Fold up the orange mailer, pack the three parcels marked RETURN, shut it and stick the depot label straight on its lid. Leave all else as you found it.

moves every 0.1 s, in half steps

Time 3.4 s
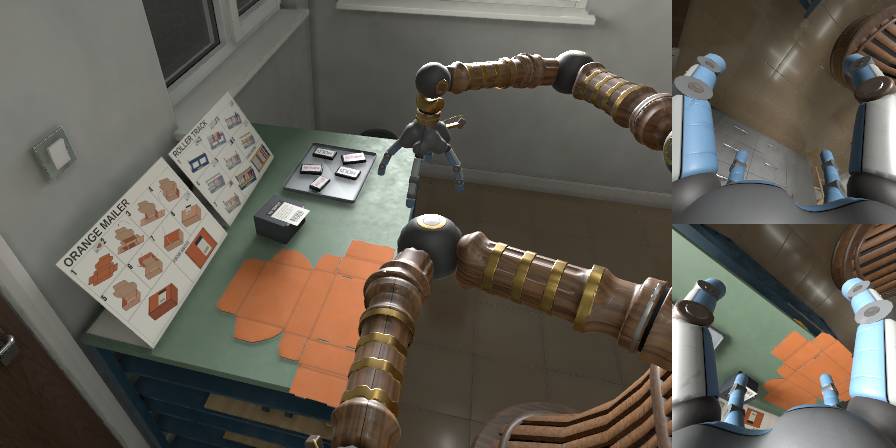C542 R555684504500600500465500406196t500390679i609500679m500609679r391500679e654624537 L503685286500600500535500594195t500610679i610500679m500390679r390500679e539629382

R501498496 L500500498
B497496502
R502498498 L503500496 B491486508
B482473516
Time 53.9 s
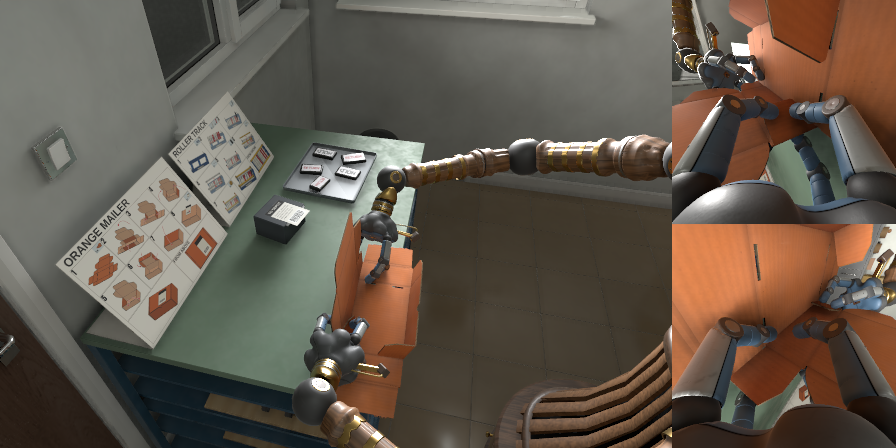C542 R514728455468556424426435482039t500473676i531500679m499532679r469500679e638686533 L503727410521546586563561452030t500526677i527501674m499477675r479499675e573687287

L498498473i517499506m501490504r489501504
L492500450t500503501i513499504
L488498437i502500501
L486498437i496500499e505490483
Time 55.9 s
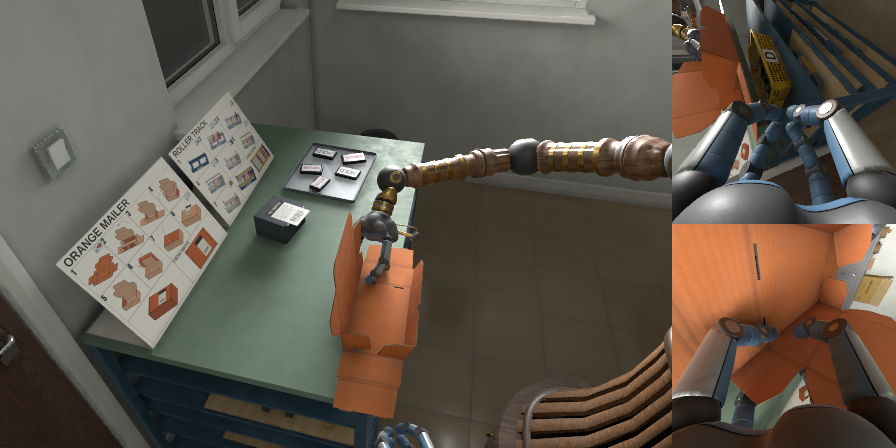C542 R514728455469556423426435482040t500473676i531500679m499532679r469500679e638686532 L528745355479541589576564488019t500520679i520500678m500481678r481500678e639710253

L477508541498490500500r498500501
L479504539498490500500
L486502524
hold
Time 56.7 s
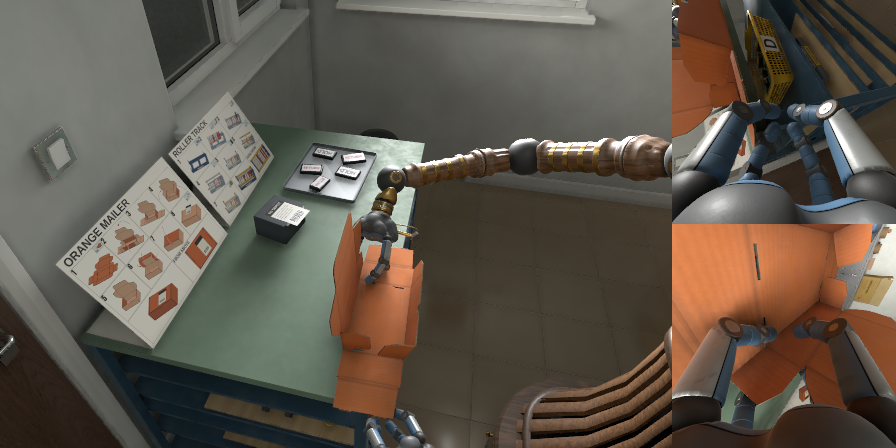C542 R514728455469556423426435482040t500473676i531500679m499532679r469500679e638686532 L523747362473542587577564493022t500521679i521500679m500479679r479500679e636711255

Le472452463
Le466442460
Le464442463
Le465444468
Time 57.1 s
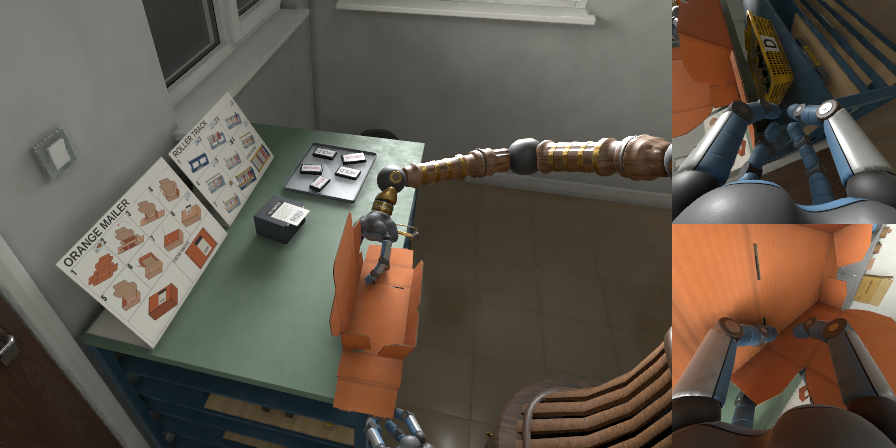C542 R514728455469556423426435482040t500473676i531500679m499532679r469500679e638686532 L523747362473542587577564493022t500521679i521500679m500479679r479500679e630700247

Le464446474
Le465446478
Le465450482
Le466454486
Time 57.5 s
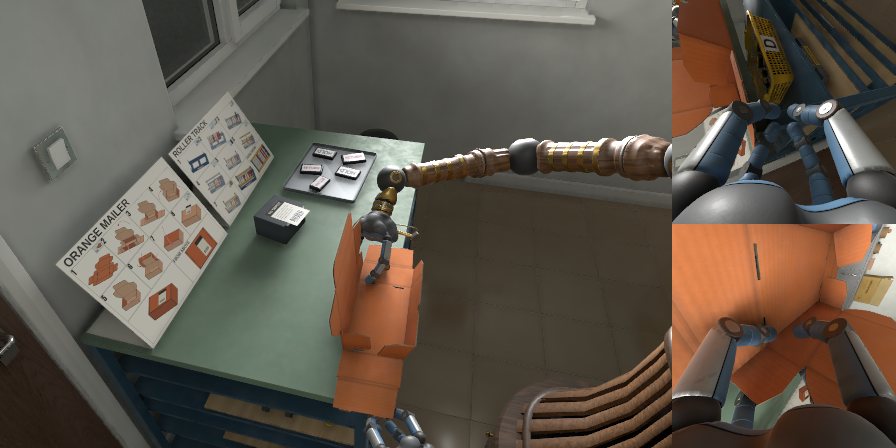C542 R514728455469556423426435482040t500473676i531500679m499532679r469500679e638686532 L523747362473542587577564493022t500521679i521500679m500479679r479500679e622688241

Le467456488
Le469458493
Le468460495
Le468462497
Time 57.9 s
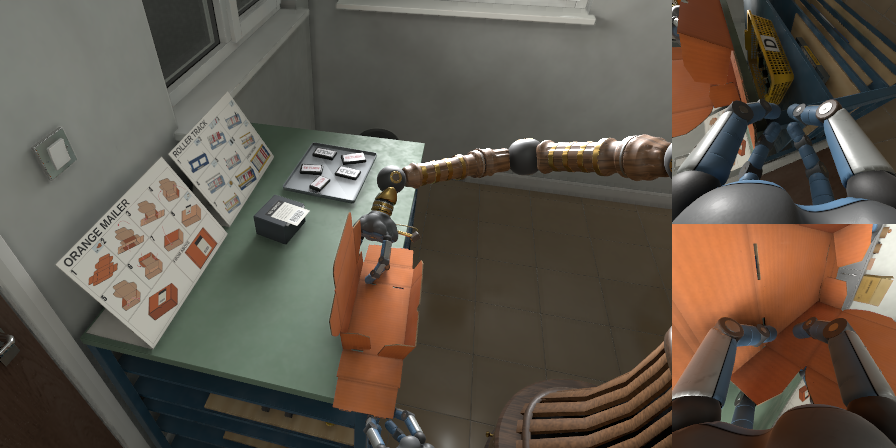C542 R514728455469556423426435482040t500472676i531500679m499532679r469500679e638686532 L523747362473542587577564493022t500521679i521500679m500479679r479500679e616678239

Le472466497
Le474470500
Le482480501
hold
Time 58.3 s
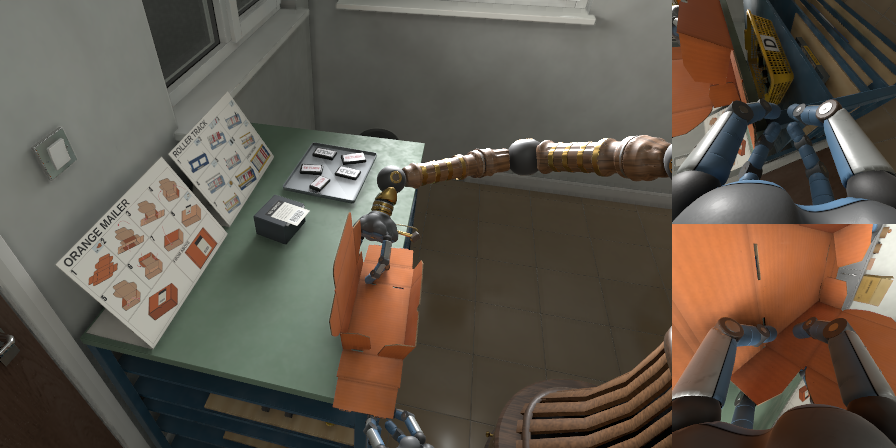C542 R514728455469556423426435482040t500473676i531500679m499532679r469500679e638686532 L523747362473542587577564493022t500521679i521500679m500479679r479500679e611671238

hold
L502494500
R504506501501500504500 L502476500
R504504501503500509500 L500456498e503484492
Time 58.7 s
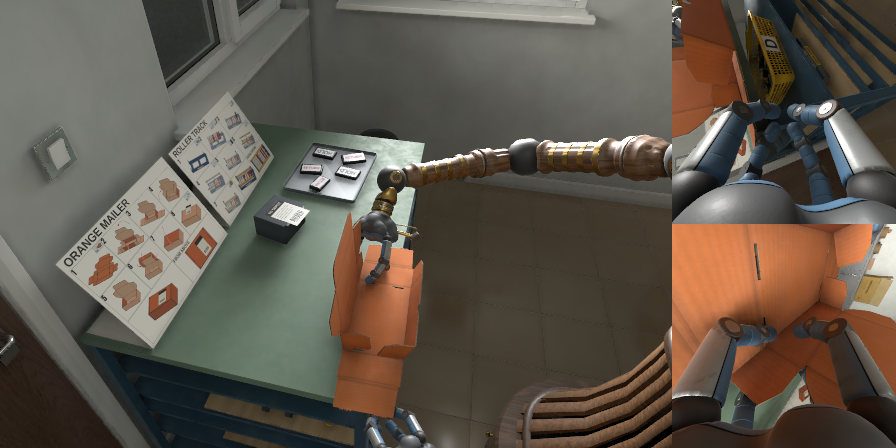C542 R514728455468556424427434482040t500473676i531500679m499532679r469500679e639687533 L523745362473542587577564493022t500521679i521500679m500479679r479500679e611670238

L500448498500504500500e503486492
L500448502500512500500t500502500i503499500m500498500r498500500e496494499
L495452503500524500500t500503500i504499500m500497500r497500500e488512510
L493460503500532500500t500502500m500498500r498500500e474520522
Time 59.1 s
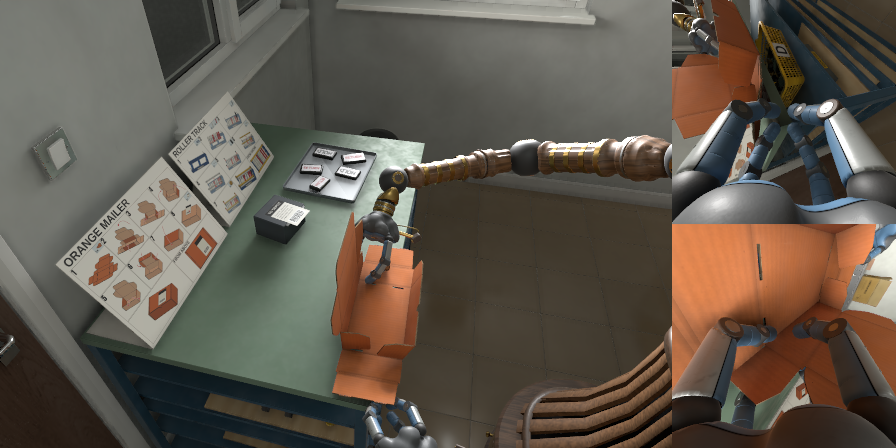C542 R514728455467556424428433482040t500473676i531500679m498532679r469500679e639687533 L523735362479542588576564488023t500522679i521501679m500479679r479500679e611668237

L495464507502536500500t500504500i506499500m500496500r496500500e457512529
L496464510502536500500t500502500m500498500r497500500e444496531
L502466512500534500500t500505500i508498500m500494500r494500500
L506466515500530500500t500502500i505498500m500497500r497500500
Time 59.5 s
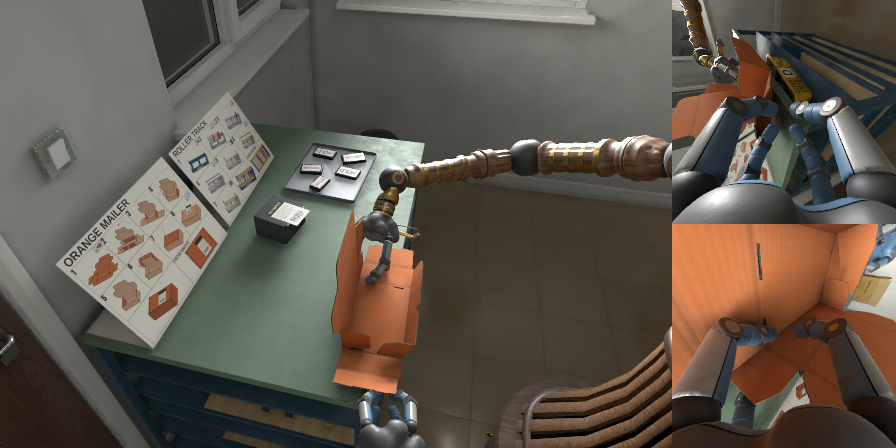C542 R514728455467555424428433482040t500473676i531500679m498532679r469500679e640687533 L523728363502542591570564469030t500525679i526501678m500475679r475500679e602667242

L511468518500518500500t500506500i508499500m500493500r494500500e472502520
L517472519t500503500i501500500r497500500e497514508
L522474524t500506500i504501501m501490500r494500500e504512503
L522478526t500503499i500501500m501493500r497500500e498500502
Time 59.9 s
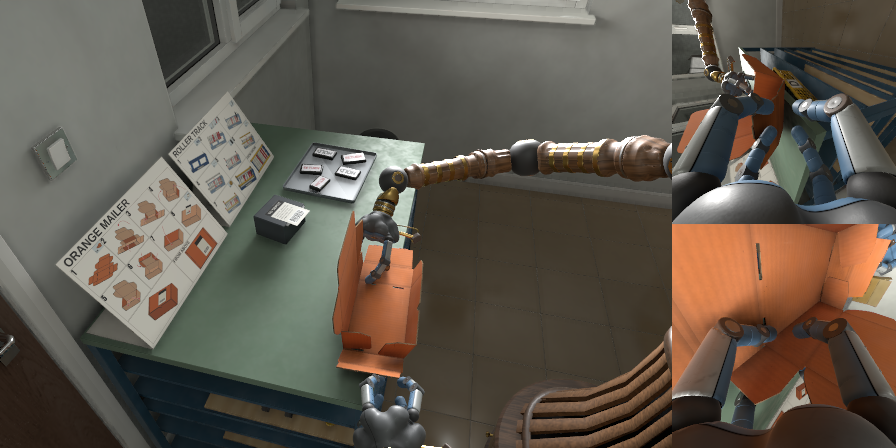C542 R514728454467556424428433482040t500472677i531500679m499532679r469500679e639687533 L526721368512542590566564461043t500531679i533499679m499468679r469500679e600668244

R502506500 L521486530t500507500i506501500m502488500r492500500e493496503
L521490532501500504500t500507500i506500500m502489500r493500500e496496501
L516494525499496518500m502490500r494500500e511502494
L512500514497490530500e525502484
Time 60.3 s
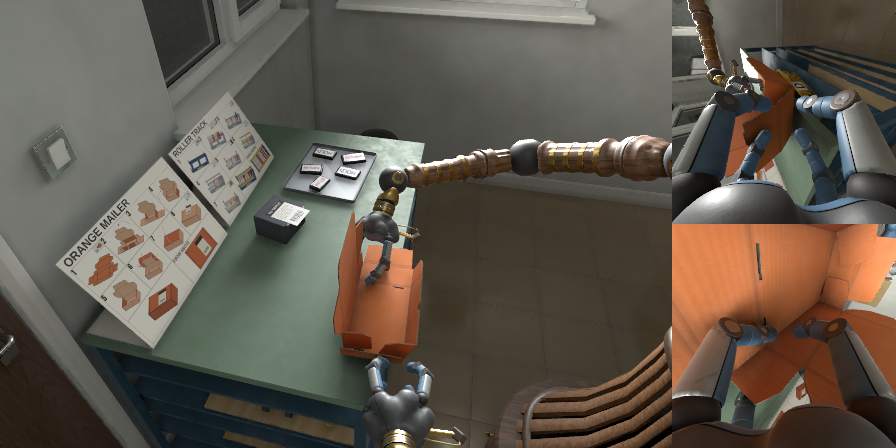C542 R514728454467556424428433482040t500473676i531500679m499532679r469500679e639687533 L530719374509543590563568462063t500539679i538500679m500457678r462500679e601667243

L511502510496488534500e530500481
L508502512496488536500i501500500m501499501e527498482
L510502514498490536500m501501501e523496486
L510504514498490534500m501503501e518492487
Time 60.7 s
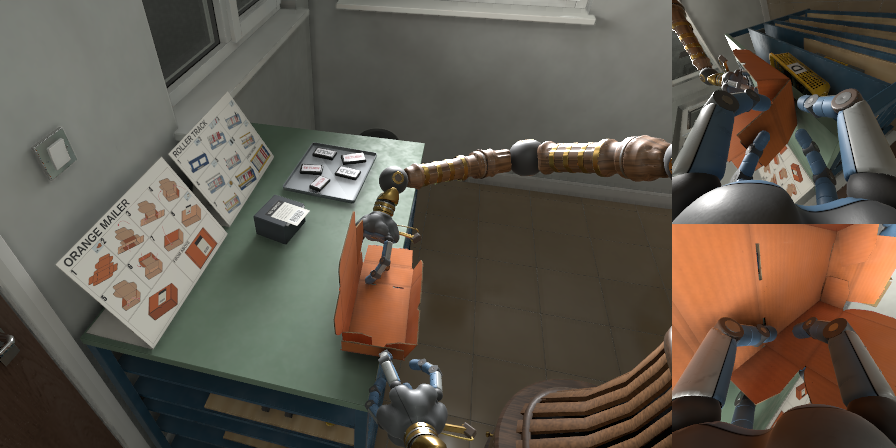C542 R514728454467556424428433482040t500473676i531500679m499532679r469500679e639687533 L531719376489544589546582465066t500540679i540500679m500454679r461500679e608666238

L510504514496488534500m501504500e512484488
L510504512496488534500e502472490
L510504512497490530500m501503500e487458494
L508504512496492524500
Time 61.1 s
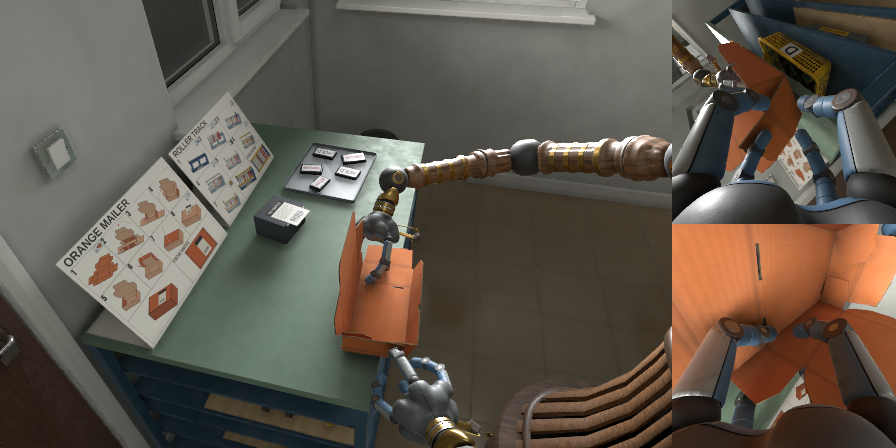C542 R514728454467556424429433482040t500473676i531500679m499532679r469500679e639687533 L532721379471541586527590467061t500540679i540500679m500459679r461500679e609660236

L508502512497494520500m501502500
L513502516500494514500e420384529
L516502515499492508500e402366554
L509498506497488506500m501500501e408370566
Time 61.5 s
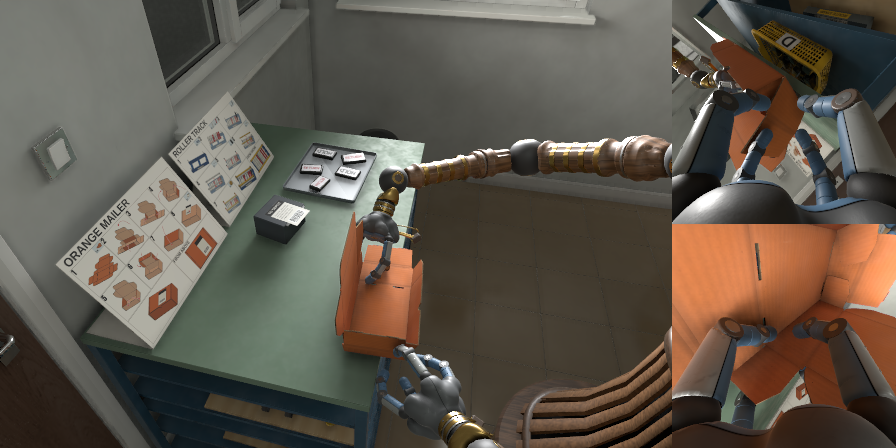C542 R514728454467556424428433481040t500473676i531500679m499532679r469500679e639687533 L533721381463538585519592467059t500540679i540500679m500461679r461500679e593636242

L505496505497486504500e433416558
L507498507497488504500m501499501
L512498512498482502500
L523498522498472500500m501498500
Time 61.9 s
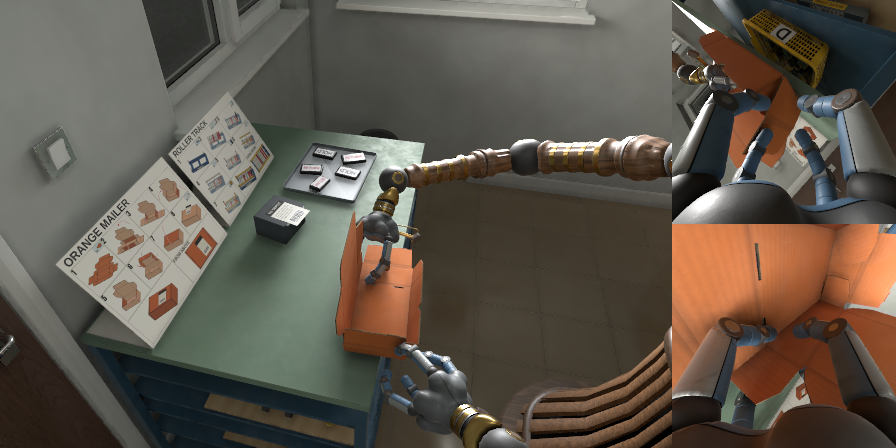C542 R514728454467556424428433481040t500473676i531500679m499532679r469500679e639687533 L535721382451538579521593468059t500540679i540500679m500461679r461500679e582622252

L528500527496466499500
L526500527496464499500
L512500524496476499500
L494502521498494500500
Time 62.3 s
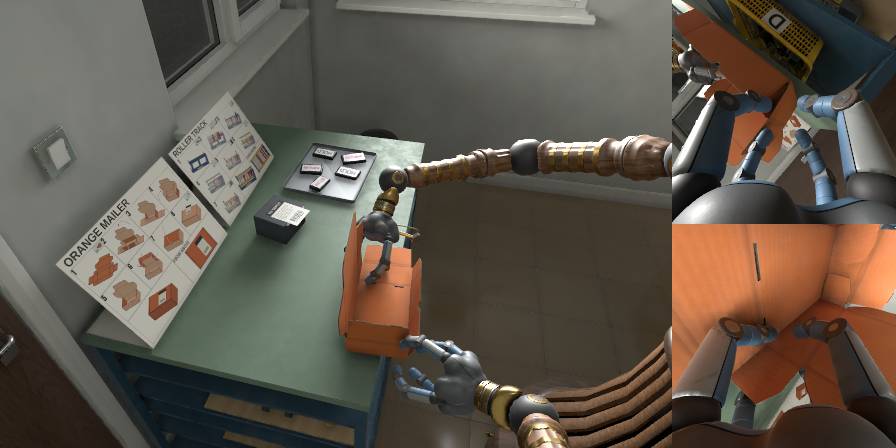C542 R514728455467556424428433481040t500473676i531500679m499532679r469500679e639687533 L539721386435540565528592471060t500540679i536500677m500461679r460500679e571623265

L479502519502508500500i504500502
L471500515506516501500i506500502
L476500510504514501500i508499503
Li510499504m501498501
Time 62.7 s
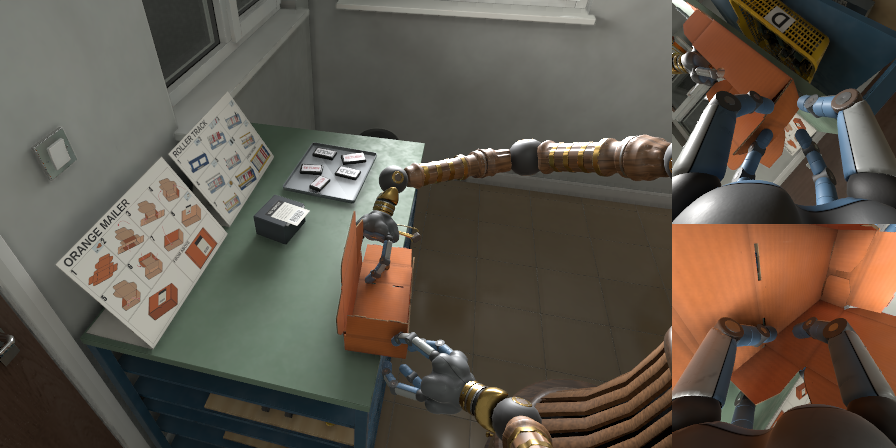C542 R514728455467556424429433481040t500473676i531500679m499532679r469500679e639687533 L534721389440538571525592471059t500540679i534501676m500461679r461500679e572623263

Li511498504
Li512498505
Li513498505
R503506496500502502500 L503500509502502500500i514497505m502498500
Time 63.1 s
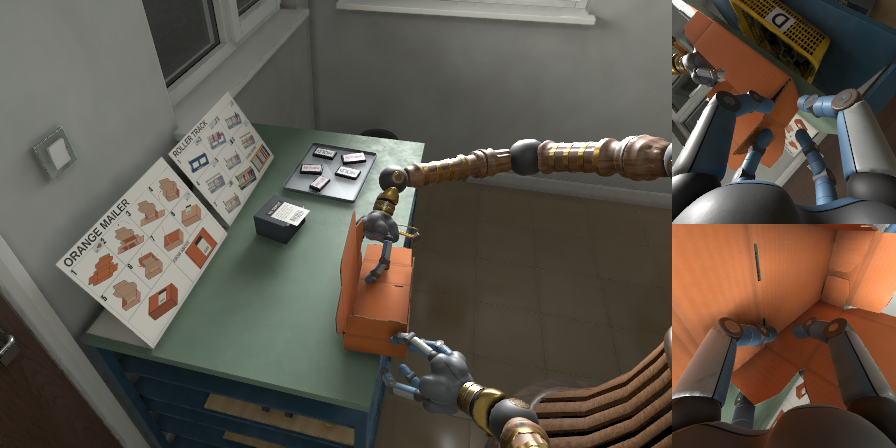C542 R514728455466556424429432482040t500473676i531500679m499532679r469500679e639687533 L534721389441538571524592471060t500540679i535501677m500460679r461500679e572622263

R505508497501502504500 L506500513502506500500i515497505
R505508495501500504500 L503500517502514498500i516497505m502498500
L497500518504522499500i517497505
L493500517505526497500i518497506
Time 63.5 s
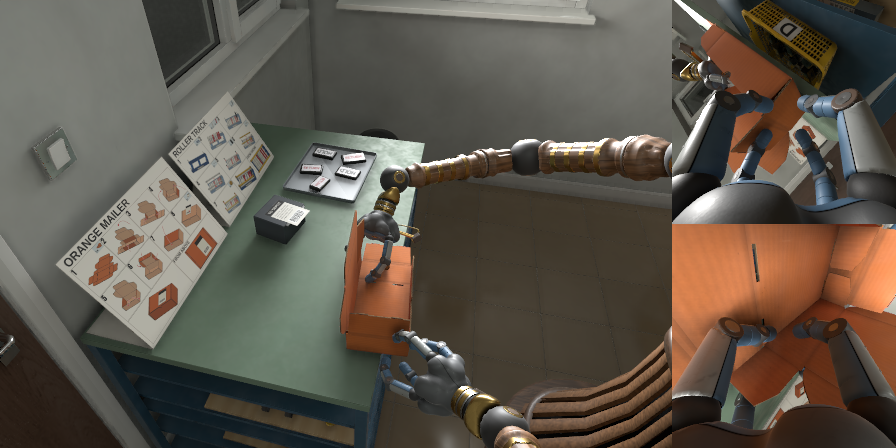C542 R514728455466556425430431481040t500472677i531500679m499532679r469500679e640687533 L534721390448537577522593470060t500540679i535501677m500460678r461500679e575624260

L491500517505526497500i519496506m501498501
L493500517503524496500
L493502517503522496500i514496504
L493502515505518497500m500498501e550604458
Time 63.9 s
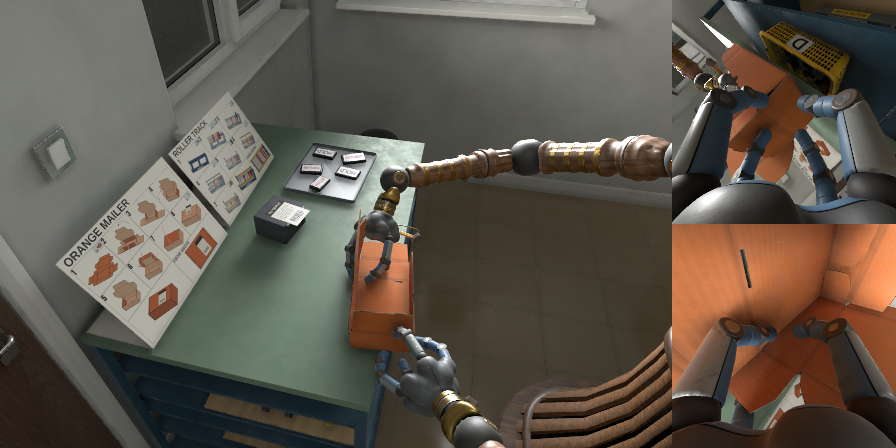C542 R514728455466556425430431481040t500473676i531500679m499532679r469500679e640687533 L534722393467536587518593469060t500540679i545501680m501460679r461500679e583635250

L488502508502510498500i510495503e527572482
L487502506500506498500i508495503e488502510
L490500509501508494500i505495502m499499501e463458528
L494502509501508494500i502495501e460454534
